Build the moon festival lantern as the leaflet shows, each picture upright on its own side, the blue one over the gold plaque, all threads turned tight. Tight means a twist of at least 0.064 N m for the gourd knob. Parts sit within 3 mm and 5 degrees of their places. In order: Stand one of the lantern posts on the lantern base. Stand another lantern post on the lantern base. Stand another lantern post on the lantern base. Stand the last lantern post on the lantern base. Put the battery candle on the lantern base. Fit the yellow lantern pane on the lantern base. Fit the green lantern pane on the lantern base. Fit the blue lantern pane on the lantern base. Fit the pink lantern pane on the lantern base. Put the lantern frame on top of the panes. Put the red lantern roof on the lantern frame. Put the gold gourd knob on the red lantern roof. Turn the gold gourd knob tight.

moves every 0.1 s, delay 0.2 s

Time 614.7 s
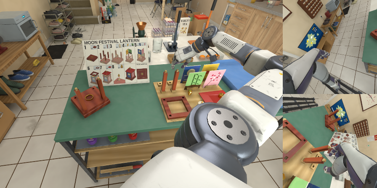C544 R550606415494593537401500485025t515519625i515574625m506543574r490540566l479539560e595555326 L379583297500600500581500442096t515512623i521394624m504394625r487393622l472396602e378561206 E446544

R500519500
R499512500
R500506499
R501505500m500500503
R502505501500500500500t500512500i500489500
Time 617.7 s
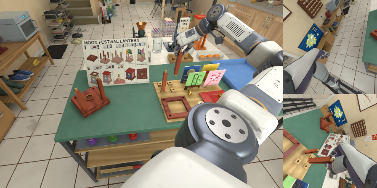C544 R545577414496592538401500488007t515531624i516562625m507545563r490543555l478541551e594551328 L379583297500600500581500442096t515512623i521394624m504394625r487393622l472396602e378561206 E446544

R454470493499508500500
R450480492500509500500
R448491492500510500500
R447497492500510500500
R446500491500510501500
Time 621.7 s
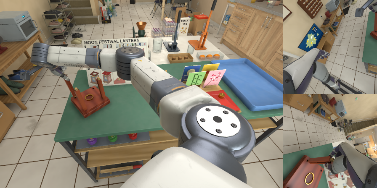C544 R400604392524594524431499572007t515531624i515562625m507545563r490543555l478541551e488559353 L379583297500600500581500442096t515512623i521394624m504394625r487393622l472396602e378559206 E446544

R500508499
R500509500
R500508500
R500506500
hold
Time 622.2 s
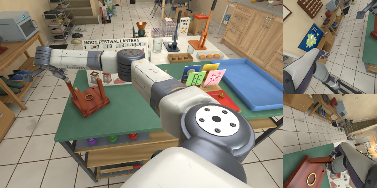C544 R400609391524594524431499572007t515531624i515562625m507545563r490543555l478541551e488561352 L379583297500600500581500442096t515512623i521394624m504394625r487393622l472396602e378559206 E446544

hold
R500501500t501505499i501494499
Rt500502500i500498500
Rt500499500i500501500
Rt500497500i500503500
Rt500495500i500505500
Rt500492500i500508500m500499505r500498504l500500503
Rm500499506l500499503
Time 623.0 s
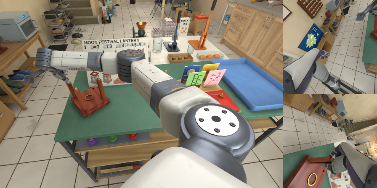C544 R400609392524594524431499572011t515529624i515565625m507545563r490543555l478541551e488562352 L379583297500600500581500442096t515512623i521394624m504394625r487393622l472396602e378559206 E446544

Rm499500506r500498507l501498505
Rm499500503r500500504l500499503
Rm500500503r500500504
R500500500m500500504l500500502
R500493500m500500505r500500502
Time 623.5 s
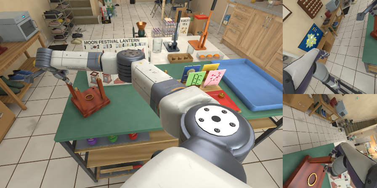C544 R400609392523594524431499572021t515522624i515572625m506544569r490541562l478540556e488562353 L379583297500600500581500442096t515512623i521394624m504394625r487393622l472396602e378559206 E446544

R500484501t501497500i500502500m500500505r500500502
R500470501500499500500t500498500l501500502
R502461500t500498500m500500501r500499501
R511466501499498501500
R523479504498496502500l500499501
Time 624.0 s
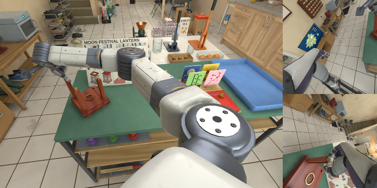C544 R400600392523594524430499572024t515520624i515574625m506544575r490541566l479540559e489557353 L379583297500600500581500442096t515512623i521394624m504394625r487393622l472396602e378559206 E446544

R538490508496492503500
R550498509495490504500
R557500510495489504500e568500515
R557500509494488503500
R556500509494488503500
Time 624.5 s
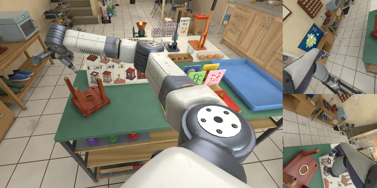C544 R420591395514597521421499561025t515519624i515574625m506544575r490540566l479539560e515556361 L379583297500600500581500442096t515512623i521394624m504394625r487393622l472396602e378559206 E446544

R556500509493488504500
R556500510493489503500
R557500510493489503500
R557501510493488503500
R556500510493488502500
